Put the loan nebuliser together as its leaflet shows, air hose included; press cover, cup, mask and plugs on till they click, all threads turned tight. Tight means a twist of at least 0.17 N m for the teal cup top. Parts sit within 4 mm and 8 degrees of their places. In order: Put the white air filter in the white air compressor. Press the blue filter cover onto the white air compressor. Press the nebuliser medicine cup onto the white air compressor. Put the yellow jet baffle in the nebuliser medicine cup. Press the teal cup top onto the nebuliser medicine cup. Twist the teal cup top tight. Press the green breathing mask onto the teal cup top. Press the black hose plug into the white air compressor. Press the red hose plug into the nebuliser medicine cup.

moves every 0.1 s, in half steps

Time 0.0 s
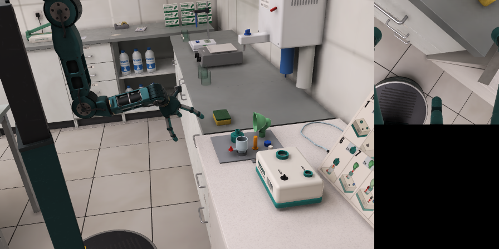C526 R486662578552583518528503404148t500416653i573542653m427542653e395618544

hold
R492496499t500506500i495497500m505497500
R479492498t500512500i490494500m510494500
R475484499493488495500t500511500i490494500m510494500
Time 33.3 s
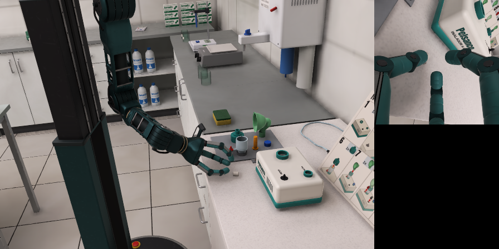C526 R520654482589541481502455411028t500477652i519511652m481511652e433610532

hold
hold
R500500500
R503502499
R510510497
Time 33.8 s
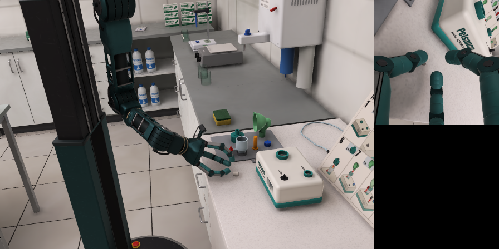C526 R520655482590540481502454411028t500477652i519511652m481511652e434611532

R516518498499500502500
R519522497
R519522497
R516518498
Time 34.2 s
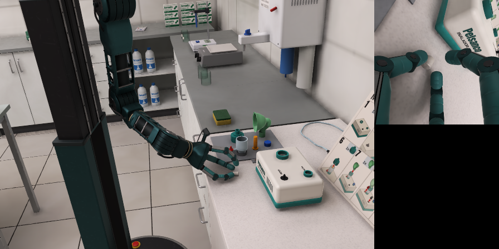C526 R523658482589541481502454411028t500477652i519511652m481511652e435611528

R511514498
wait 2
R500502500m499501501
hold
Rt500502501i499499501m501499501
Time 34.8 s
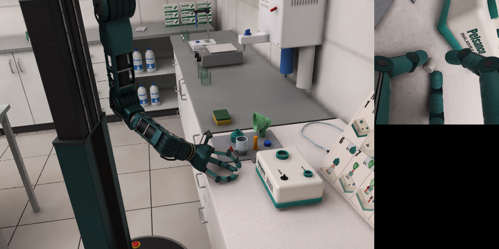C526 R525660481589541481502454411028t500477652i519511652m481511652e436611527

Rt500504500i497498500m504498500
Rt500505500i496498500
Rt500506500i496498500m505497500
Rt500505500i496498500m504498500
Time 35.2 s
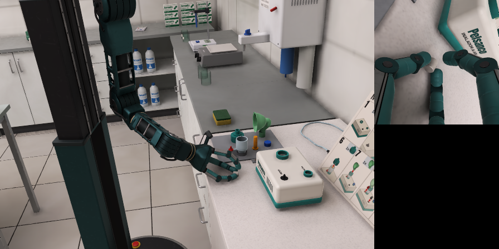C526 R525661481589541481502454411018t500483653i516509652m485509653e436611527

Rt500501500i496498500m501500500
Rt500499499i496498500
Ri496498500m500500499
Ri496498500
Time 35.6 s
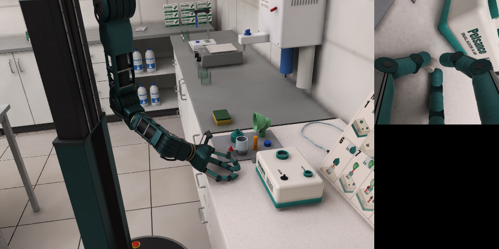C526 R525661481589541481502454411016t500482652i511507652m485509653e436611527

Ri496498500
Ri496498500
Ri496497500
Ri495497500
